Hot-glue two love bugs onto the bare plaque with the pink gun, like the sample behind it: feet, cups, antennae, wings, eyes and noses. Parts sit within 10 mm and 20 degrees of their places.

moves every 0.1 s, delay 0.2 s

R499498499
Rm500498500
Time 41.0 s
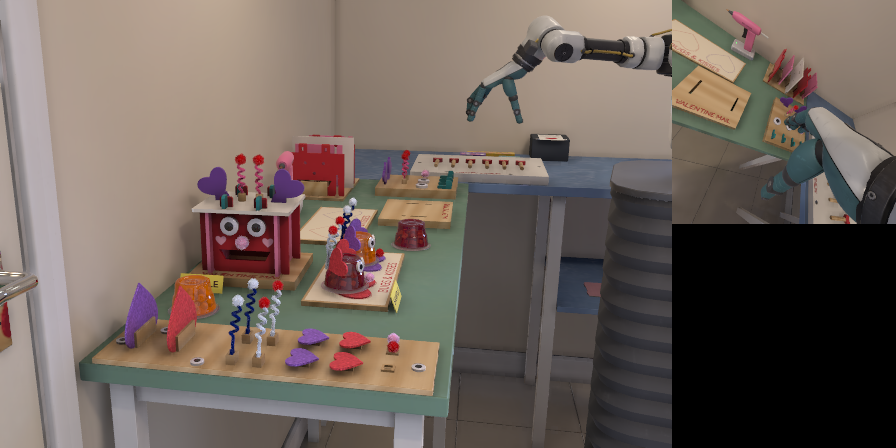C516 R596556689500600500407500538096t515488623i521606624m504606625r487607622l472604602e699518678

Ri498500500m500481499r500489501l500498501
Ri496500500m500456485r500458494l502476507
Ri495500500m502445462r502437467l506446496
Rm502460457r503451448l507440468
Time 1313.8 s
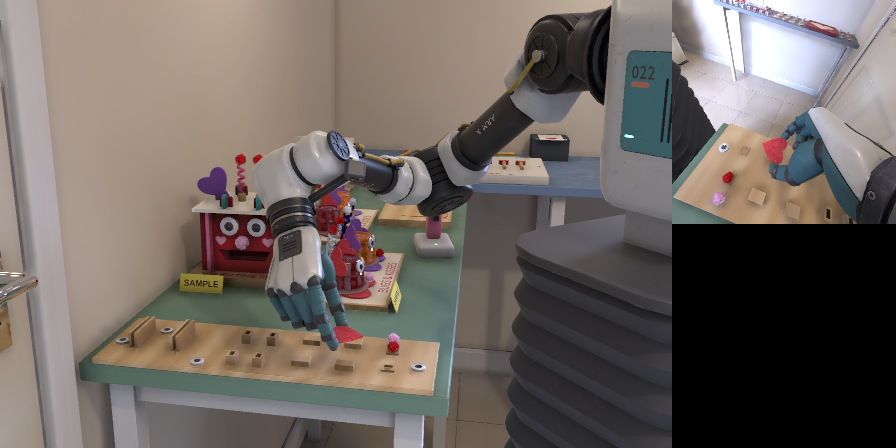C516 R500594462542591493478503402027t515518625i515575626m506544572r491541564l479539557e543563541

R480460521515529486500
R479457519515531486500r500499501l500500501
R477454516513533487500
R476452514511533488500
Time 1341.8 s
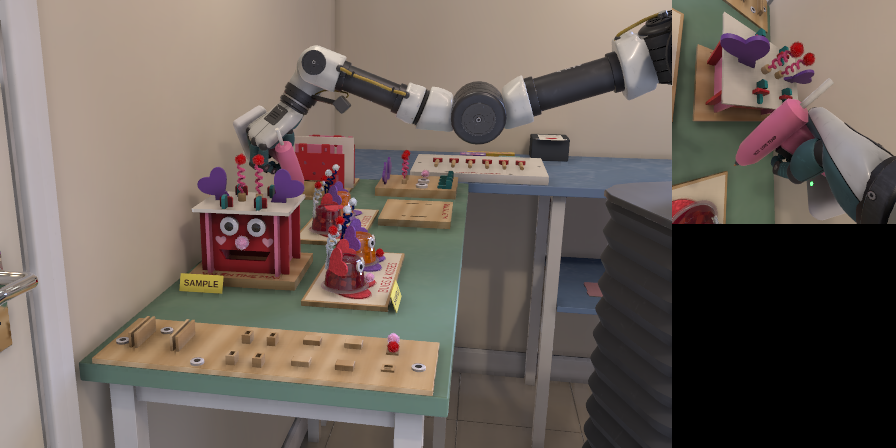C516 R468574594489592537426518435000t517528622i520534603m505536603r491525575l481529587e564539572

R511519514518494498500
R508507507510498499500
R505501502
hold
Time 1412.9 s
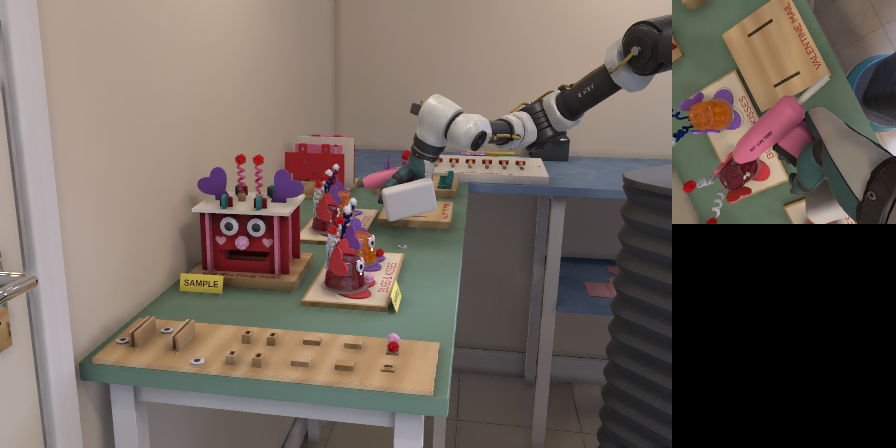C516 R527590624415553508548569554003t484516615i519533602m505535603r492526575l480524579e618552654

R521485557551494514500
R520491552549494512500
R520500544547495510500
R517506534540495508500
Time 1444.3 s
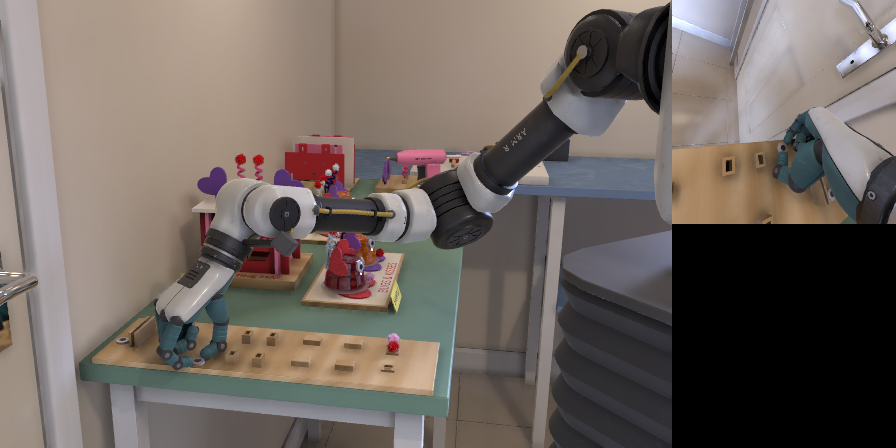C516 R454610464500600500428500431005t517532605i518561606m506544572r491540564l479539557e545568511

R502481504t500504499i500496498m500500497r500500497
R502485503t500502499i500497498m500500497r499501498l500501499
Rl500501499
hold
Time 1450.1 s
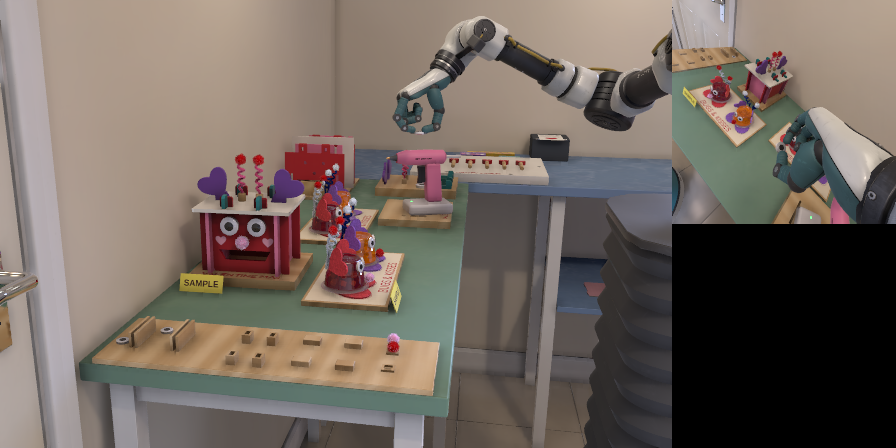C516 R541556606500598478402495480004t518533606i518560607m506544567r490542559l479540554e638537609

R509554518508496501500
R509557518508496501500
R509558518508495500500
R509558517508495500500
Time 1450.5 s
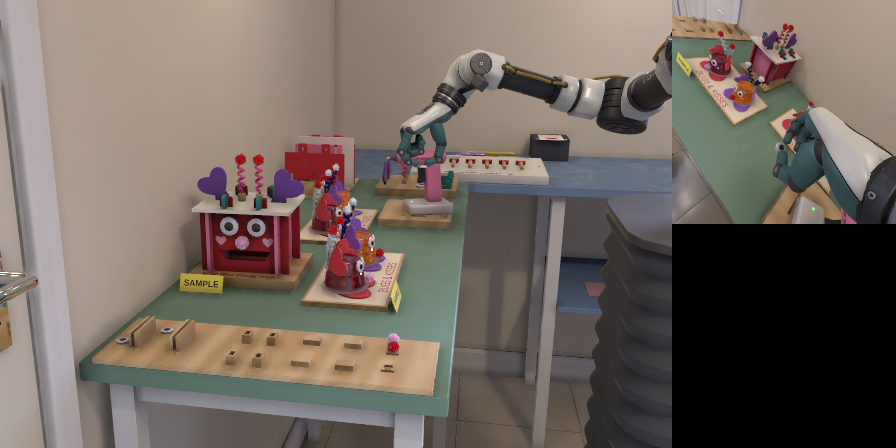C516 R544575613500599487403497475004t518533606i518560607m506544567r490542559l479540554e643539608

R509555516508496500500
R508550514507497500500
R505541509505498500500
R503534504
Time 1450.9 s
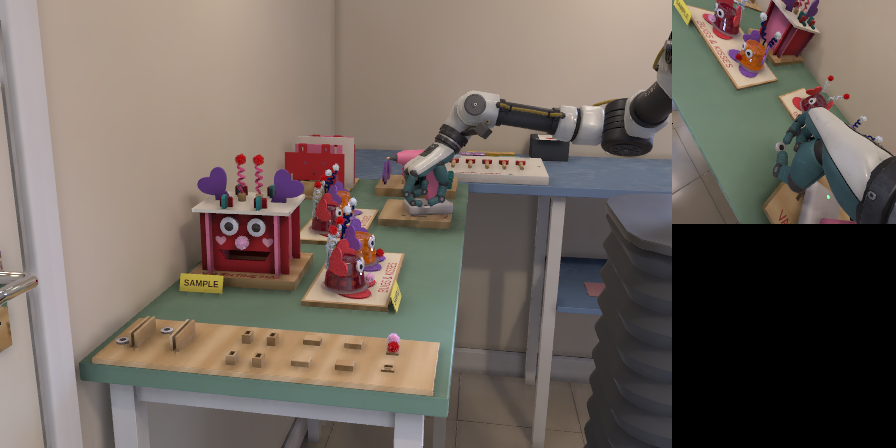C516 R547597620500600496405499469004t518533606i518560607m506544567r490542559l479540554e644550603

R501522500
R501513499
R500505499
hold
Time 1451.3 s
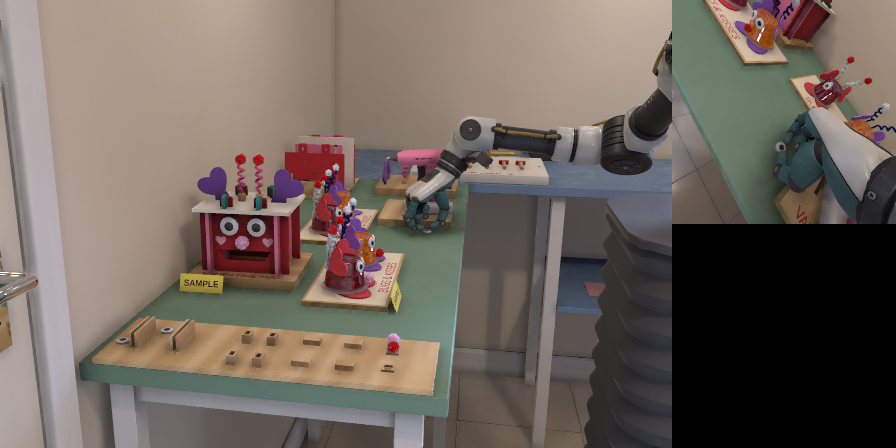C516 R548610623500600499405500468004t518533606i518560607m506544567r490542559l479540554e642557598

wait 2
Rt500501500i500499500
Rt500499500i500499500
Rt500498500i500502500
Rt500495501i499505500
Rt500493501i499508500m500500502r500500502l500500501
Rm500500505r500498503l500499503
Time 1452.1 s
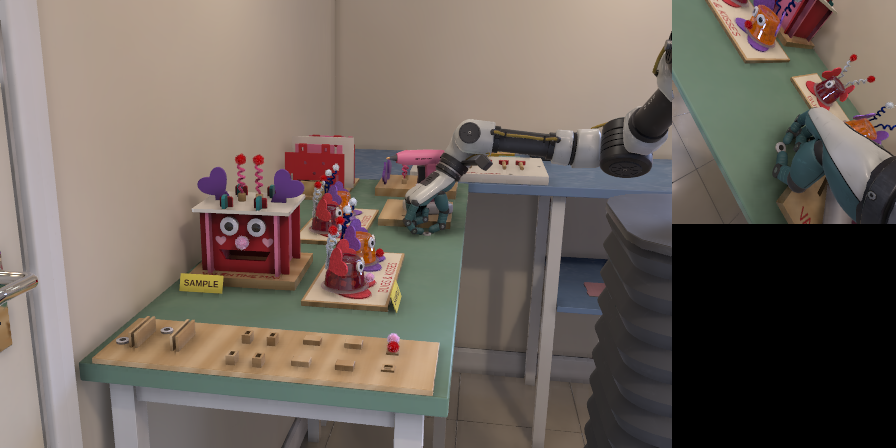C516 R548611623500600500405500468006t518531606i518561607m506544567r490542559l479540554e642559598

Rt499498499m500500506r500498503l500499504
Rr500499503l500499504
R500490498m500500503l500500502
R500477498r500500502l501500501
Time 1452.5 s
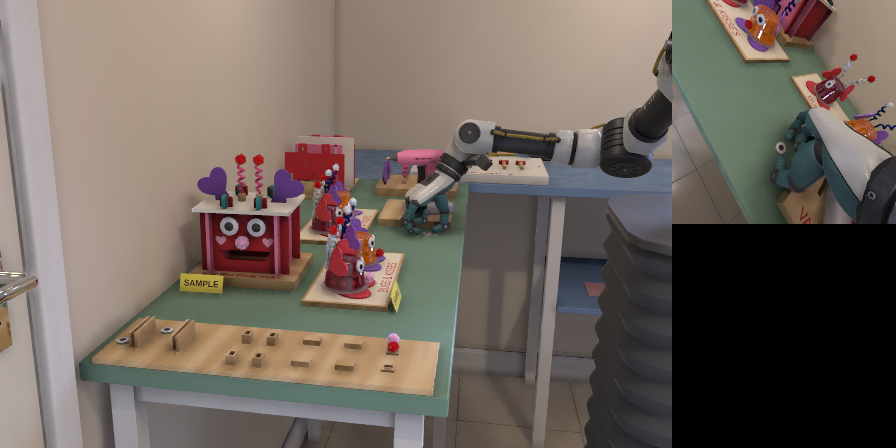C516 R548611623500600500405500468015t518525607i517568607m506543571r490540562l478539557e642559598

R500467499r500500502l501500501
R501467499
R501475499
R500486498
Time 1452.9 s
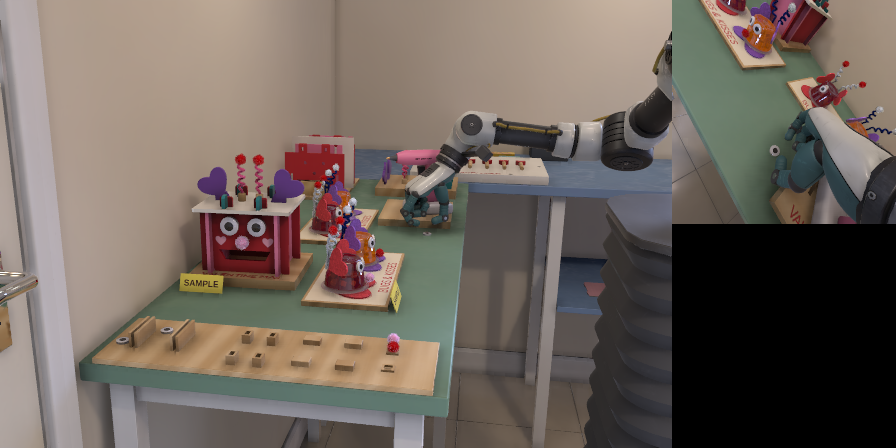C516 R548605622500600500405500468015t517526606i517568607m506543574r490540565l479539559e643555600

hold
R500498499
hold
hold
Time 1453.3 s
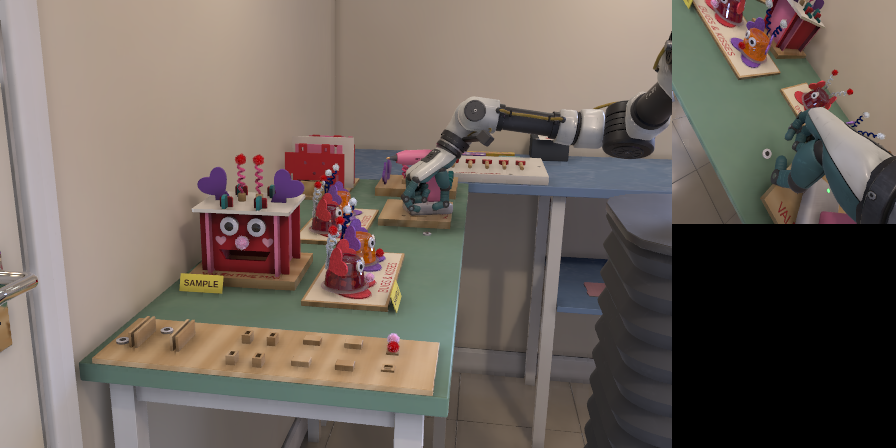C516 R548598622500600500405500468015t517526606i517568607m506543574r490540566l479539560e644551603

Rt501497504i499504506m500500504r500500501
Rt501488514i499516515m499503521r500498512l500499504
Rt500475517i501529516m498525542r498512541l500501526
Rt500470511i503531508m498549543r495539553l497524546
Rt500475503i505519502m499557527r497565539l492559538
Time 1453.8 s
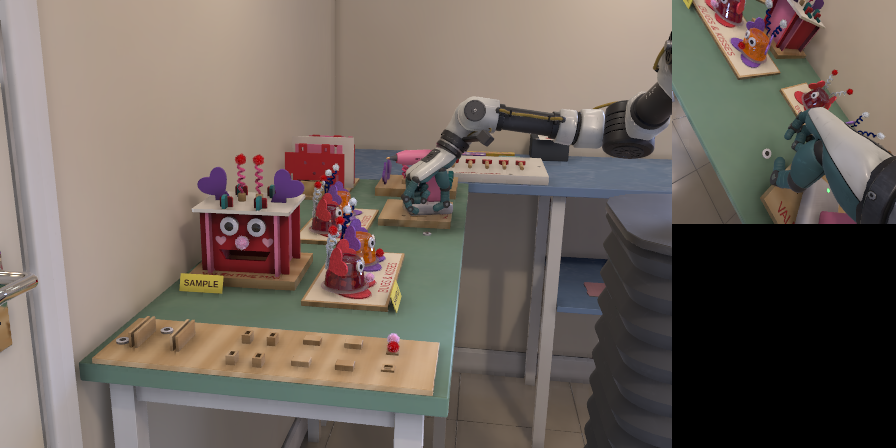C516 R548598622500600500405500468022t518521612i516575616m506543582r490539569l479538561e644551603

Rt498486499m500533508r500548515l493557516
Ri502501500m500518500r502524500l497535498
Rr501512498l500514495
Rm500505500
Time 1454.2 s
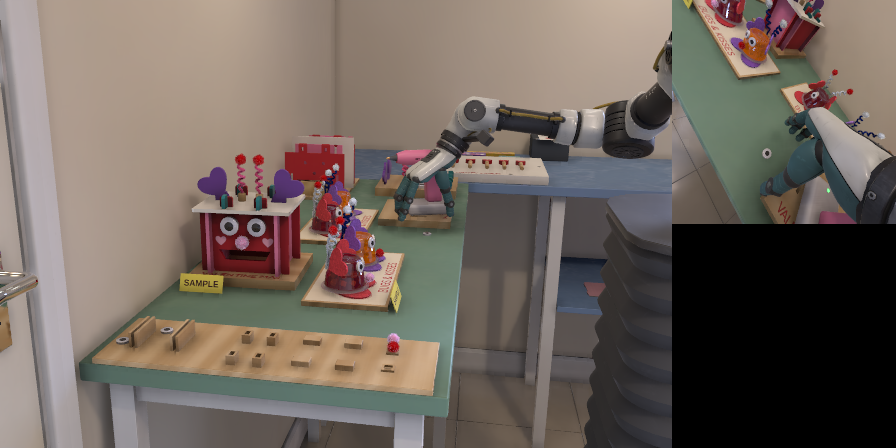C516 R548599622500600500405500468096t516489623i521604625m504600626r487598623l472593607e644551603

Rl500505497
hold
hold
hold
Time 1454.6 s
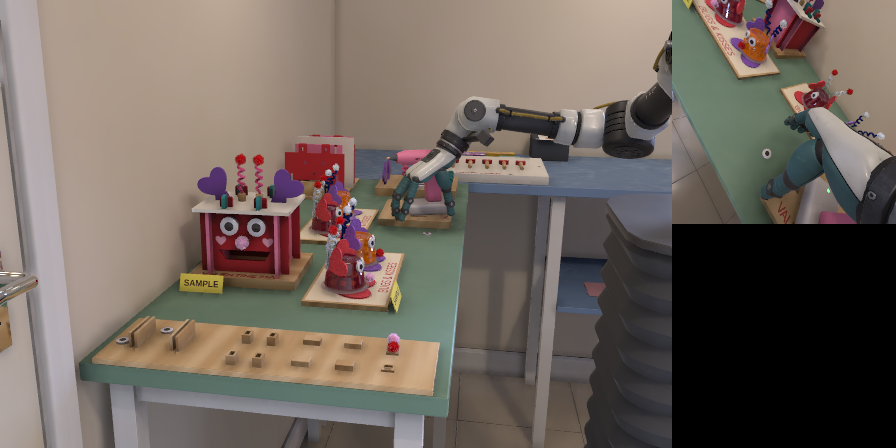C516 R548599622500600500405500468096t515488623i521605624m504606625r488607622l473602604e644551603

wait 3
R503496505508499498500
R506492512518498496500
R508484519529497495500
R508476521535496495500
R506467520539494496500
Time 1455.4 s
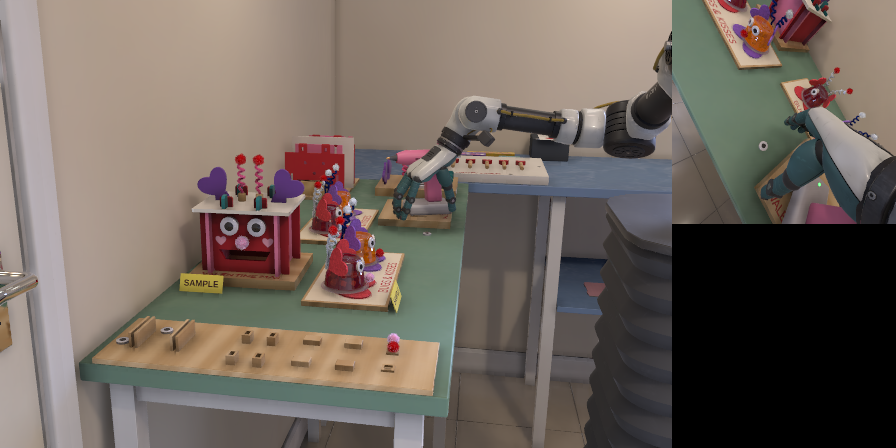C516 R549597626503599514406508467096t515488623i521605624m504606625r488607622l473602604e645550603

R503461515539491497500
R500458509539487498500
R499459503538484497500
R500463498536481494500
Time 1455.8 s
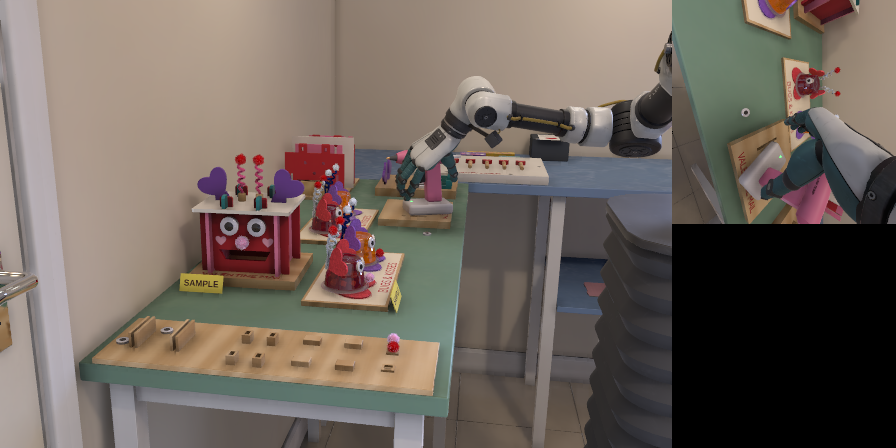C516 R551582636502576564410530467096t515488623i521605624m504606625r488607622l473602603e647550603

R503469495534479491500
R506478493531478486500l499502499
R511489494529478481500
R518502496525481476500
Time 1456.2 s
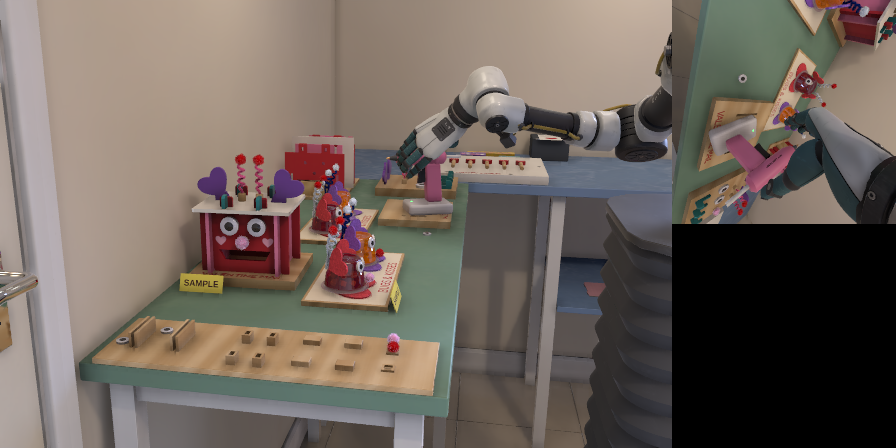C516 R551569636487541590424555464096t515488623i521605624m504606625r488607622l473603603e650552602

R526512500523483472500
R536522506520488468500
R545528512519492465500
R552530516517498465500
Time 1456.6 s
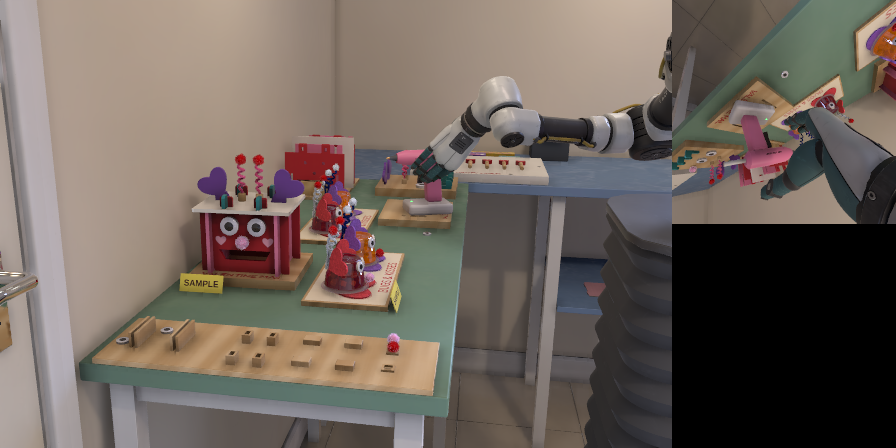C516 R558571636476520595452583470096t515488623i521605624m504606625r488607622l472604602e655551601

R557528520516502467500
R560523523516505469500
R562516526518506471500
R562507528521506472500
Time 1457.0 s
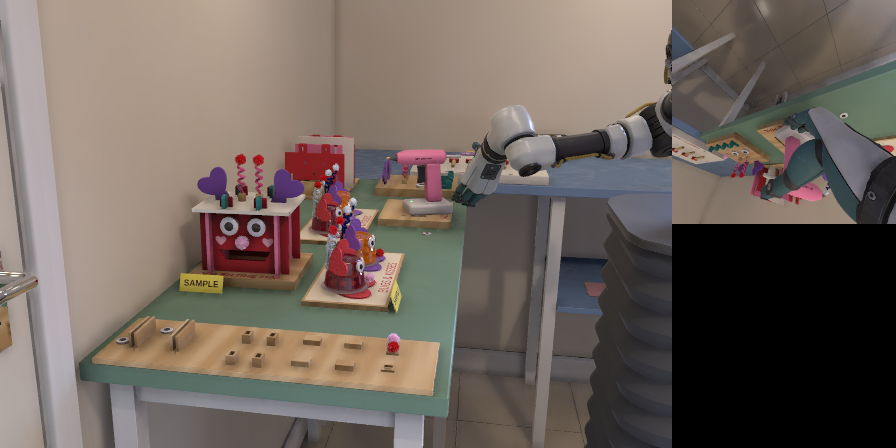C516 R581583644481507598499600493096t515488623i521605624m504606625r488607622l472604602e664547601

R559498530525505473500
R546488530529500474500
R531482529530493476500
R507479524527485476500
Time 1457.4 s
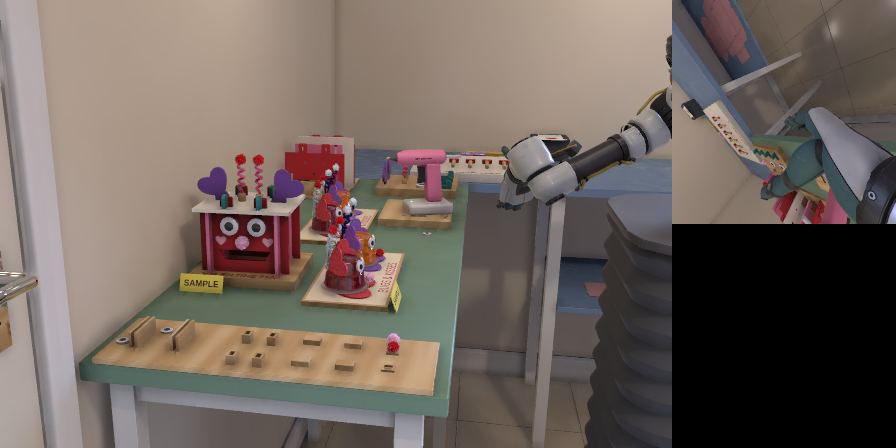C516 R603582655484482597534591523096t515488623i521605624m504606625r488607622l472604602e671542601

R487480518523479476500
R470485510519476474500
R459490504516474473500
R453496498514474471500
